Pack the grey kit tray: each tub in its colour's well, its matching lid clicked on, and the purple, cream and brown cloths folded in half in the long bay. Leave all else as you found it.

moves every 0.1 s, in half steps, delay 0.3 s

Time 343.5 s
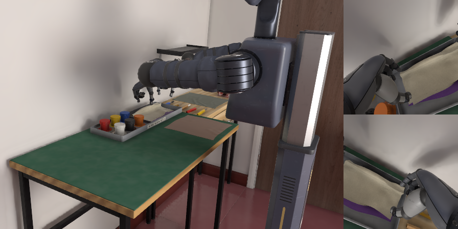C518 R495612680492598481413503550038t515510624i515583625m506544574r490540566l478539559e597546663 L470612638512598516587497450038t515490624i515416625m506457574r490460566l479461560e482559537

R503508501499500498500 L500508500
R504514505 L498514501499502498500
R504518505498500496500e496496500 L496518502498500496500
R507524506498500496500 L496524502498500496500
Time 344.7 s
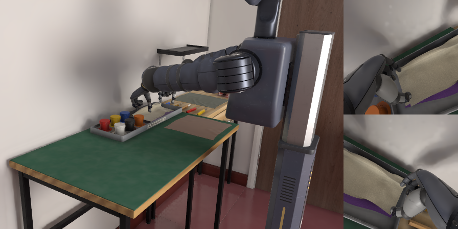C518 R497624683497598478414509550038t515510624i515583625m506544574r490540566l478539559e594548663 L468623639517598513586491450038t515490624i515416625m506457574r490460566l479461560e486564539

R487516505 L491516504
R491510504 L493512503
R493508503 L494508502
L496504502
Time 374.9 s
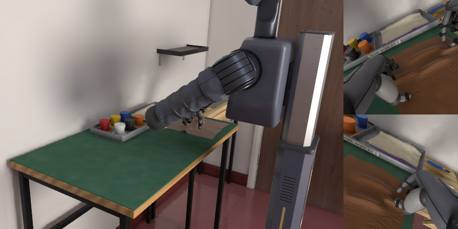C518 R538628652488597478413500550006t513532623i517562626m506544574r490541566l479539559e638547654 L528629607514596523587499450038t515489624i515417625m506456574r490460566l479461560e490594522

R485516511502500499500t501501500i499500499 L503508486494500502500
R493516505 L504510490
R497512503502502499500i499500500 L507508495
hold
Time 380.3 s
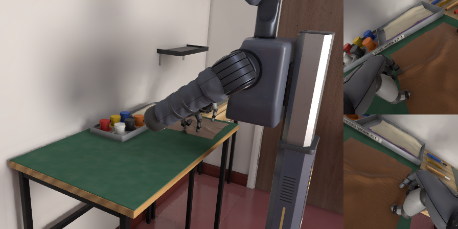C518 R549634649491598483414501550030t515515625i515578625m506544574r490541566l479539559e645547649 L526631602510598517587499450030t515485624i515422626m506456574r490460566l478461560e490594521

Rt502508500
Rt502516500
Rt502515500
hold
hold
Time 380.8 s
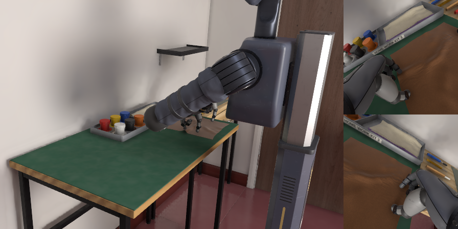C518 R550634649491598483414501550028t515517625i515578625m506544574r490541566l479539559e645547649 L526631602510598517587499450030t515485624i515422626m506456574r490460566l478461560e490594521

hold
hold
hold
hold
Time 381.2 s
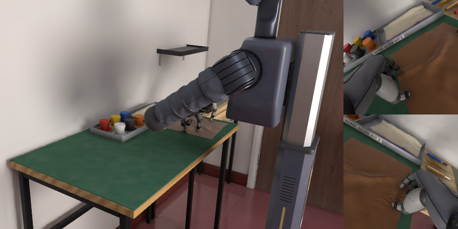C518 R550634648491598482414501550021t516524625i515578625m506544574r490541566l479539559e645547649 L526631602510598517587499450030t515485624i515422626m506456574r490460566l478461560e490594521

Rt502518498
hold
hold
Rt501510498
Rt501506498
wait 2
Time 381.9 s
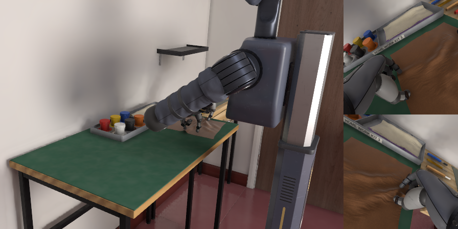C518 R550634649491598482414501550006t518539624i515578625m506544574r490541566l479539559e645547650 L526631602510598517587499450030t515485624i515422626m506456574r490460566l478461560e490594521

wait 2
L502502499
L503504501
L503504503
L503506503
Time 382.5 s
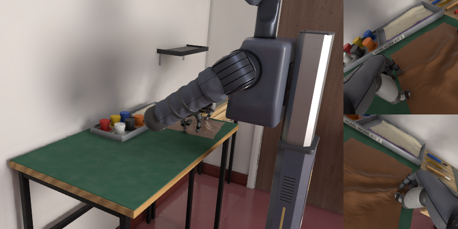C518 R549634649491598483414501550000t519545622i515577625m506544574r490541566l479539559e645547649 L526632602510598517587499450030t515485624i515422626m506456574r490460566l478461560e490594521

L505508502
L503508503
L501506502
L500506500
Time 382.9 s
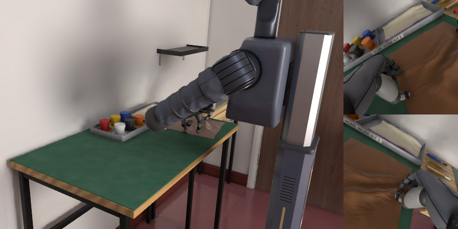C518 R549634649491598483414501550000t519545622i515577625m506544574r490541566l479539559e645547649 L527633602510598517587499450030t515485624i515422626m506456574r490460566l478461560e490595521

hold
hold
Lt502485500
Lt501486501
Lt501485500
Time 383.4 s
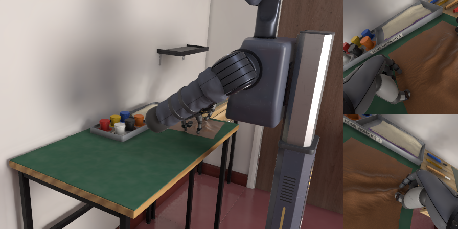C518 R549634649491598483414501550000t519545622i515577625m506544574r490541566l479539559e645547649 L527634602510598517587500450030t515485624i515422625m506456574r490460566l478461560e491595521

Lt501481498
Lt500477496
Lt500477495
Lt502481495
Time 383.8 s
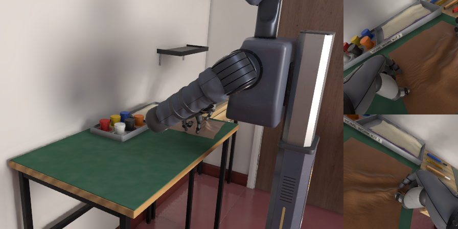C518 R550634649491598483414501550000t519545622i515578625m506544574r490541566l479539559e645547650 L528633602511598517587499450022t516476626i515422626m506456574r490460566l478461560e491595521

Lt502495499
Lt502502501
hold
Lt500503501
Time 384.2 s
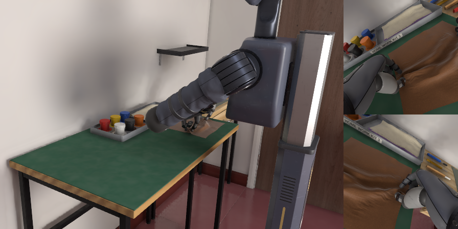C518 R549634649491598483414501550000t519545622i515577625m506544574r490541566l479539559e645547649 L527634602510598517587499450000t517450621i515423625m506456574r490460566l478461560e491595521

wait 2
R500500500t496484502i499495500 L500500500t497516502i500506500
R498496501i499489500 L498496501i500512500
R494496502i500489500 L497496503t497510501i500509500
R491498504t500506499i501498500 L496498506t499489498i500504499m500500499r500500499l501500499
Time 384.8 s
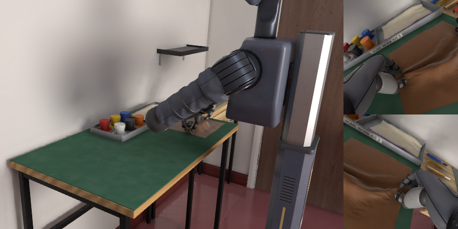C518 R549634649491598483414501550000t519545622i515577625m506544574r490541566l479539559e645547649 L527634602510598517587500450000t518455622i515423625m506456574r490460566l478461560e491595521

R489500505t501520495i502491497m500500498r500500498l500500498 L496500506t500502500i500503500m500500501r500501500l501500500
R489500505t502527491i502483494m500500497r500500497 L494500507m500500501r500500501e495492504
R491500504t499490502i499499501m500500501r500500501l500500501 L494500507t500508501r500500501
R494500502t499489503i499507502
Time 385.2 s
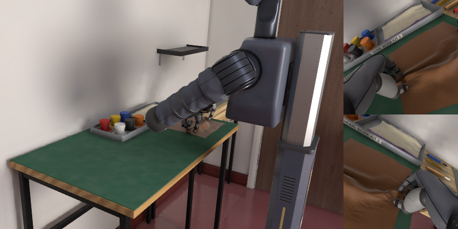C518 R548633649491598482414501550005t515535624i516568625m506544574r490541566l479539559e644547650 L527633603510598517587499450002t515462623i515433625m506456574r490460565l479461560e491595522

Rt500498501i500500501m500500501r500500501l501500500
Rt500492501i500499501m500500501r500500501l501500500
hold
hold
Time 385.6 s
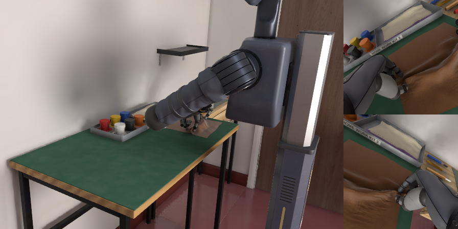C518 R547633650491598482414501550002t515537623i515565625m506543574r490541566l478539559e642547651 L526633604511598517587499450009t515470624i515435626m506456575r490460566l479461560e490594522

R496500502t500504501i500495500 L498500501t500496500i500505500
R493500503t500505500i500494500 Lt500495500
Rt500506500i500493500 L498500501t500495500i501506500
Rt500506500i501493500 Lt500496500i501506500
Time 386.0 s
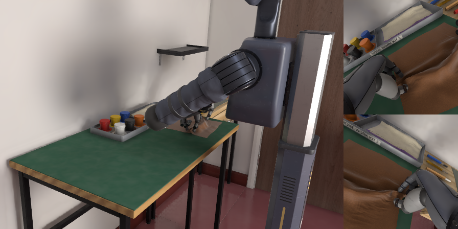C518 R547633650491598483414501550008t515530624i516564626m506543574r490540567l479539559e642547651 L526633604511598517587499450009t515470624i515435626m506456575r490460566l479461560e490594522

Rt500505500i501493500 Lt500496500i501506500
Rt500506500i501493499 Lt499496500i500506500
Rt500507499i501492498 Lt499496500i500506499
Rt500508499 Lt500495500i501507498
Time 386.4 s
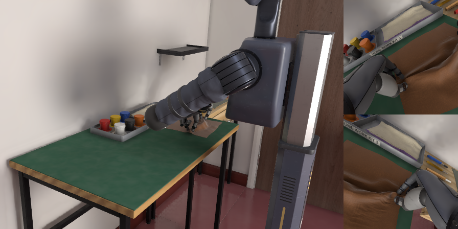C518 R546633650491598483414501550000t515537625i516557626m506543574r490540567l479539559e641547652 L526633605511598517587499450001t515465624i516442626m506456575r490460566l479461560e490594523

Rt500507498r500500499 Lt500494500i501507498
Rt501514495i502486495m500500497r500500497l500500498 Lt500493500
Rt502520492i504479492 Lt500493499
Rt502521491i504478491m500500497r500500497l500500497 Lt501493498m500500499
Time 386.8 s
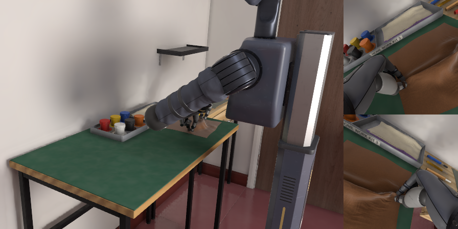C518 R546633650491598483414501550000t515539626i516554626m506543574r490540567l479539559e641547652 L526633605511598517587499450000t515461625i516448626m506456575r490460566l479461560e490594523

Ri504479491m500500497r500500497 Lt501485495i502513495m500500497r500500498l500500498
Rm500500497r500500497l501501498 Lt502479492i504519492r500500497l500500497
Rm500500497r500500497l501501498 Lt502478492i504521491m500500497r500500497
Rt502522492m500500497r500500497l500501498 Lm500500497r500500497l501500497
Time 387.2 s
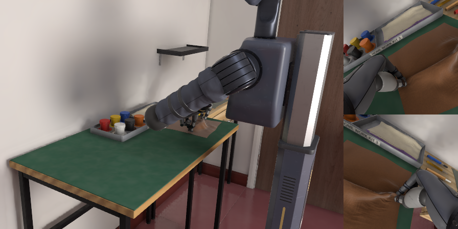C518 R546633650491598483414501550000t515538625i516552626m506544571r490540563l479539557e642547652 L526633605511598517587499450000t515459626i516448626m506456574r490460566l479461560e490594523

Rm500500497l500500498 Lm500500497r500500497
Rm500500497r500501497l500500498 Lm500500497r500500497l501499498
Rm500500497l500501498 Lm500500497r500500497l500500498
Rm500501498 Lm500500497l500500498
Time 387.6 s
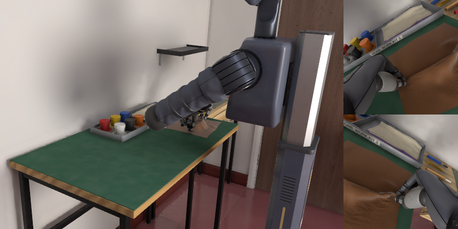C518 R546633650491598483414501550000t515539625i516552626m506544568r490540560l479540554e642547652 L526633605511598517587499450000t514458625i517449625m506456570r490460563l479461557e490594523

Rm500501498r500501499l500501499 Lm500500497r500499497l500500498
Rm500501499 Lm500500497l500499498
Rr499501499 Lm500499498
Rr499501499 Lm500499498r499499499l500499499
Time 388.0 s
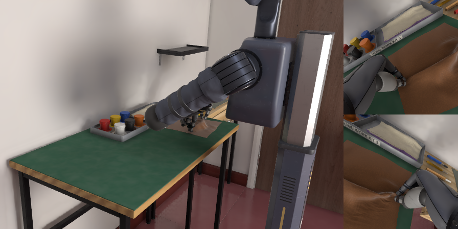C518 R546633650491598483414501550000t515539625i516553626m506544564r490541557l478541552e642547652 L526633605511598517587499450000t514458625i517449625m506456566r490460559l479460554e490594523

Lm500499499l500499499
Lr500499499
Lr500498499
hold
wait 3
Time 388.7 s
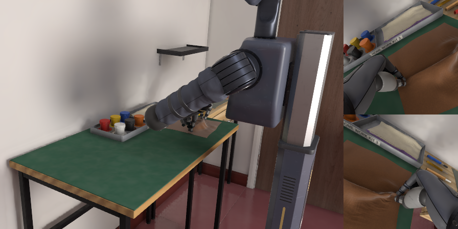C518 R546633650491598483414501550000t515539625i516553626m506545563r490543556l478542551e642547652 L526633605511598517587499450000t514458625i517449625m506455563r490457556l478458551e490594523

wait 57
L500496500
L500492500
L500488500
L500488500
hold
hold
Lt501500499i500499500m500501504r500501503l501501503
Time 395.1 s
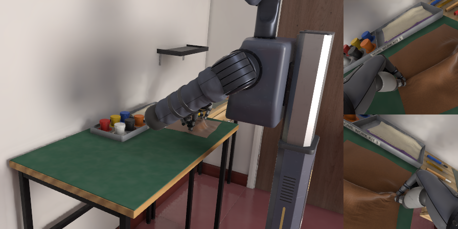C518 R546633650491598483414501550000t515539625i516553626m506545563r490543556l478542551e642547652 L526632605510598517587499450000t514458625i517449625m506455563r490457556l478458551e490593523

Lm500501507r500502506l501502505
Lt501498498i501502499m500501507r500502506l500502505
L501500497m500500505r500500502l500500502
L505498496t501501499i500499500m500500503r500500502l500500502
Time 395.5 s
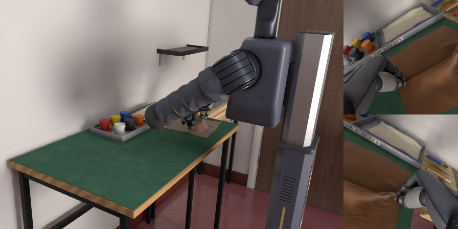C518 R546633650491598483414501550000t515539625i516553626m506545563r490543556l478542551e641547652 L526631605510598517587499450000t514458625i517448626m506455564r490457557l478459552e490593523

L507498495t501507500i499493501m500500503r500500502
L512500493t500509500i498490500m500500503l501501503
L515500489i499492500r500500502l500500502
L521498487t500504500
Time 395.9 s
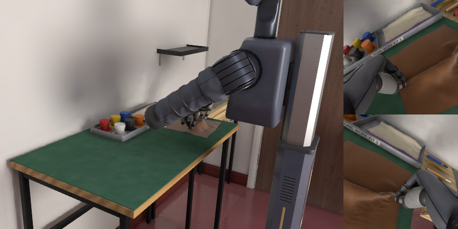C518 R546633650491598483414501550000t515539625i516553626m506545563r490543556l478542551e641547652 L526631604511598517587499450000t514460624i517447626m506456571r490459562l478460556e490593523

L522498486r500500502l500500501
L524500485501500502500r500501501
L522502486
L518506490
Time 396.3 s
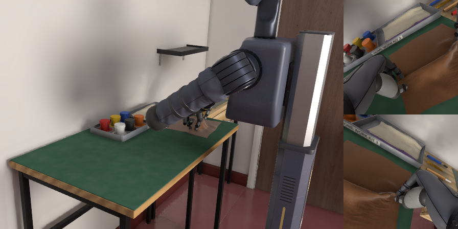C518 R546633650491598483414501550000t515539625i516553626m506545563r490543556l478542551e641547652 L530630602511598517587499450006t515469624i516438626m506456574r490459565l478461559e492595523

L512510493e511514495
L507510495e513520490
L505508496e511518491
Le507508495
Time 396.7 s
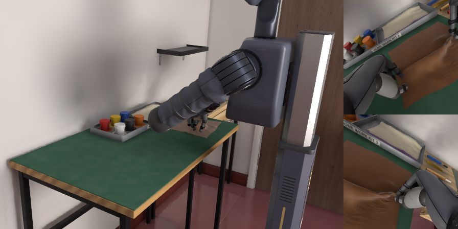C518 R546633650491598483414501550000t515539625i516553626m506545563r490543556l478542551e641547652 L534631600510598517587500450007t515469624i516438626m506456574r490460566l479461560e493596523

hold
Lt500499500
hold
L500502500
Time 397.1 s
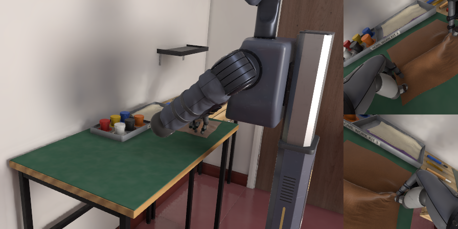C518 R546633650491598483414501550000t515539625i516553626m506545563r490543556l478542551e641547652 L535633599510598517587500450007t515469624i516438626m506456574r490460566l479461560e496599522

L500504500
L504506498
L511504495e510512498
L517502495e518518497
L521504493i500502499e522520495
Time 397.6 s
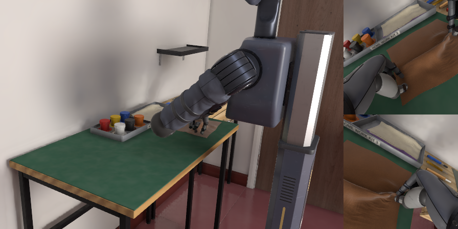C518 R546633650491598483414501550000t515539625i516553626m506545563r490543556l478542551e641547652 L535633599510598517587500450006t515468624i516438626m506456574r490460566l479461560e496600522

L523504493i500504499e522520495
L523504493e523520497
L521502493i500505499e522520495
L519502494t500501500i500506498e521518493
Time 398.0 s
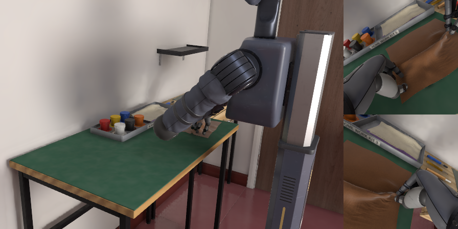C518 R546633650491598483414501550000t515539625i516553626m506545563r490543556l478542551e641547652 L538633598509598518587501450007t515468624i515435626m506456574r490460566l479461560e500603521

L514502496e517514495
Le509508496
Lt500503501
Lt501501500i500499500
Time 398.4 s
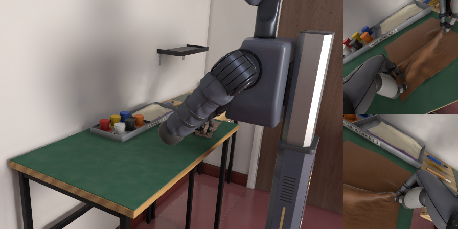C518 R546633650491598483414501550000t515539625i516553626m506545563r490543556l478542551e641547652 L542634597510598517587500450004t515466624i515439625m506456574r490460566l479461560e503606521

Lt501496499i501503499m500500498r500500499l500500499
L501500497t501493498i501506498m500500497r500500497l501500497
L500492500t501492498i501507498m500500497
L498484501m500500497r500500497l501499497
L498480501t499508502i499493503m500501500r500500499l500500499
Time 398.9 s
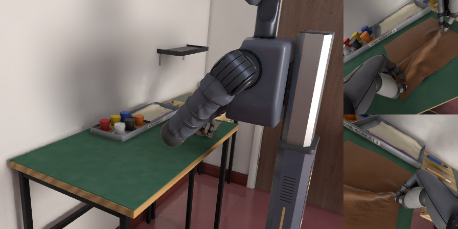C518 R546633650491598483414501550000t515539625i516553626m506545563r490543556l478542551e641547652 L543634597510598517587500450002t515466623i516441624m506456574r490460566l479461560e505607520

L500482500m500500502r500500502l500500502
L500490500r500500502l500500503
Lm500500502r500500502l500500502
Lr500500502l500500501
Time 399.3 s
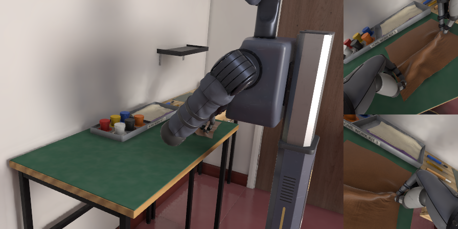C518 R546633650491598483414501550000t515539625i516553626m506545563r490543556l478542551e641547652 L543631596510598517587500450000t515463623i516442625m507457571r490460562l479461556e505607521

Lm500500501l500500501
L498500501t500505500i499494500
L494498502t500510500i499490500
L491496504
L488494507t500505500
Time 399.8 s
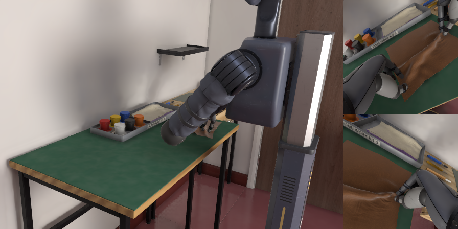C518 R546633650491598483414501550000t515539625i516553626m506545563r490543556l478542551e641547652 L543630597510598517587500450006t515468624i516438626m507456574r490460566l479461559e505606521

L484494509
L479496513500496500500
L476498515500492500500
L478500514500490500500
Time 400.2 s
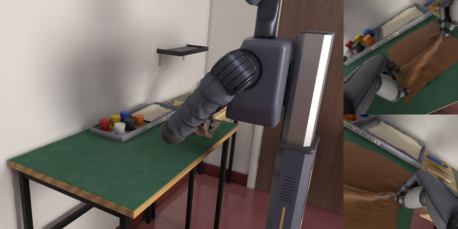C518 R546633650491598483414501550000t515539625i516553626m506545563r490543556l478542551e641547652 L541629598510598517587500450020t515477624i515429626m507456574r490460566l479461560e504606522

L479500513500490500500e496494506
L480500510500490500500e490488508
L484500509500492500500e489486509
L490500506500494500500e489486509
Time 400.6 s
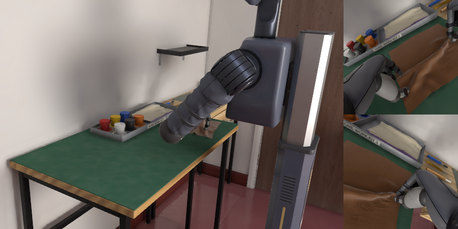C518 R546633650491598483414501550000t515539625i516553626m506545563r490543556l478542551e641547652 L536629600509598517589500454020t515478624i515429626m507456574r490460566l479461560e503605522

L493500505e490488506
Le494494502
hold
hold
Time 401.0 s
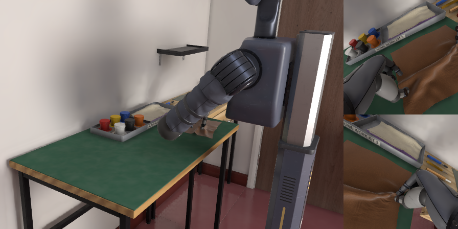C518 R546633650491598483414501550000t515539625i516553626m506545563r490543556l478542551e641547652 L532629602508598518592500460020t515478624i515429626m507456574r490460566l479461560e501602524

L498502501t500504500i500495500
L498504501
L496508502
L494510500
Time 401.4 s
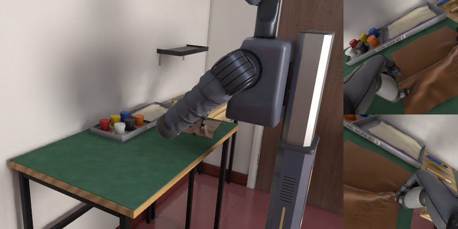C518 R546633650491598483414501550000t515539625i516553626m506545563r490543556l478542551e641547652 L532629603508598518592500460020t515478624i515429626m507456574r490460566l479461560e501602525

L494512500
L496514502
L498514501
L498512501
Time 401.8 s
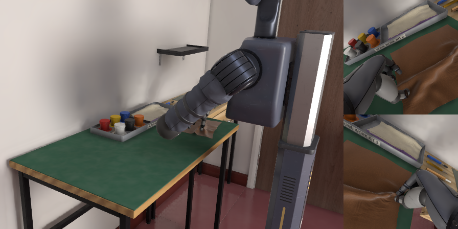C518 R546633650491598483414501550000t515539625i516553626m506545563r490543556l478542551e641547652 L531631603508598518592500460026t515482624i515424626m507456574r490460566l479461560e500602524

L498508501
L500506500
hold
hold
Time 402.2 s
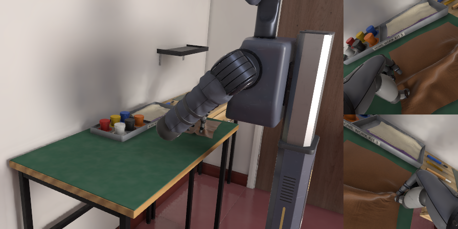C518 R546633650491598483414501550000t515539625i516553626m506545563r490543556l478542551e641547652 L531633604508598518592500460026t515482624i515424626m507456574r490460566l479461560e501603523

Lt500498500i500502499
Lt500494500i500506500
Li500505500
Li500504500
Lt500496500i500506500
Lt500496500
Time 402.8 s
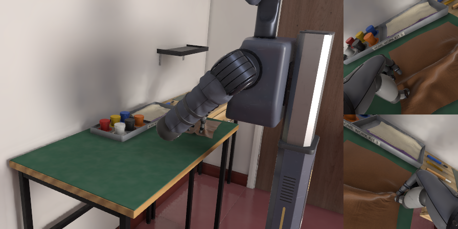C518 R546633650491598483414501550000t515539625i516553626m506545563r490543556l478542551e641547652 L531634603508598518592500460024t515480624i515427625m507456574r490460566l479461560e501603523

Lt500495500i500506500
Lt500496500i500508499
Lt500496500i500509499
Lt500496500i500503499
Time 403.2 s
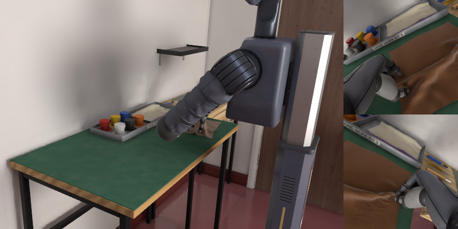C518 R546633650491598483414501550000t515539625i516553626m506545563r490543556l478542551e641547652 L530633604508598518592500460019t515476624i515428626m507456574r490460566l479461560e501603523

Lt500495500
Lt500495500
Lt500495500
L497504499500498500500t500494499
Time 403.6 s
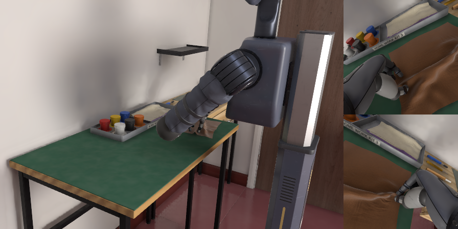C518 R546633650491598483414501550000t515539625i516553626m506545563r490543556l478542551e641547652 L531634604508598518592500460011t515472625i515434625m507456574r490460566l479461560e501603523

Lt500493499
Lt500495499i501502500
Lt501485495i502513497m500500498r500500498l500500498
Lt502475490i503522492m500500497r500500497
L498502501t503474488i504523490m500500497r500500497l501500497
